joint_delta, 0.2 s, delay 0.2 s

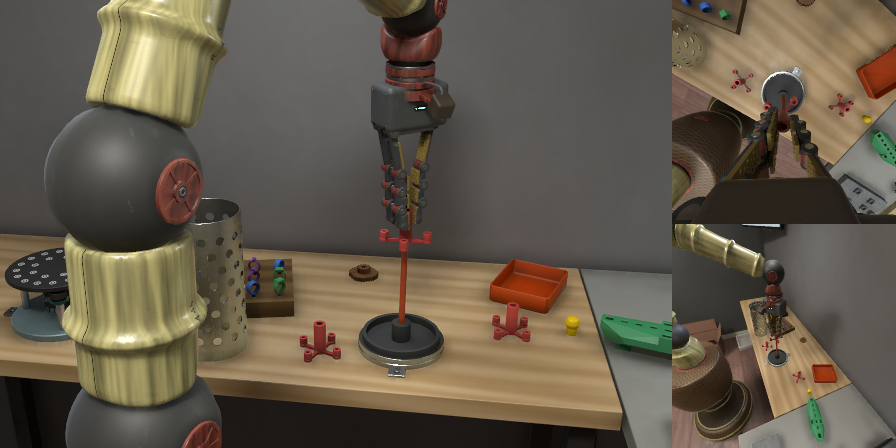R joints 39 2 16 94 0 67 -56, 439 -325 218, 1 -1 -100, 31 -95 1, 15. Torso joints 124. Base. Camera -527 -82 606, 91 -14 -38, -15 -99 0

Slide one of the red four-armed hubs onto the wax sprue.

R499511535529500427501493 B500500500
